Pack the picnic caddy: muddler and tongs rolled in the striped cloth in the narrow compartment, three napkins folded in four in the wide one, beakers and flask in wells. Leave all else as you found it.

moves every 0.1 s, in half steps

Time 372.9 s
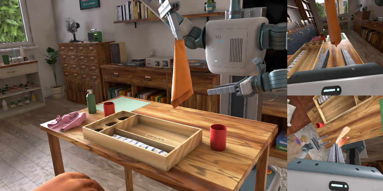C517 R540525524526594478476528593002e498458621 L569579500426527562564500577050e703552449

R500502503513536497500 L495502507
R501502502512532498500e512488490 L497502505
R503500503509522498500
R500502503507514499500e495506488
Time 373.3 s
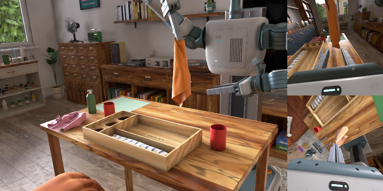C517 R540525524524595480492522597002e500456620 L569579500426526562564500577050e703553449

R500502503 L498502501
hold
R500502503500502500500
L500500503
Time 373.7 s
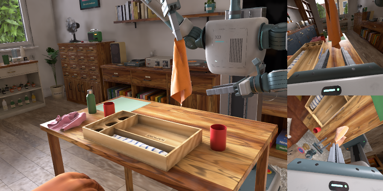C517 R540526524524595481494521598002e499457619 L569579500426526562564500577050e702553448

hold
hold
hold
hold
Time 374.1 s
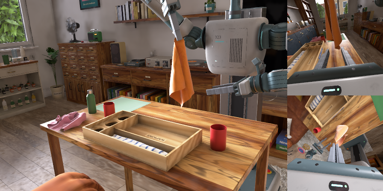C517 R540526524524595480494521598002e499457619 L569579500426526562564500577050e702553448

hold
hold
hold
hold
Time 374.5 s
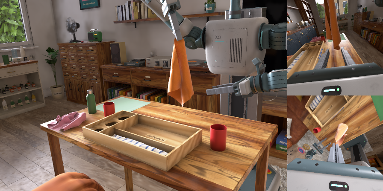C517 R540526524524595480494521598002e499457619 L569579500426526562564500577050e702553448

hold
hold
hold
hold
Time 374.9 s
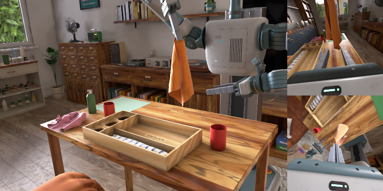C517 R540526524524595480494521598002e499457619 L569579500426526562564500577050e702553448

hold
hold
hold
hold
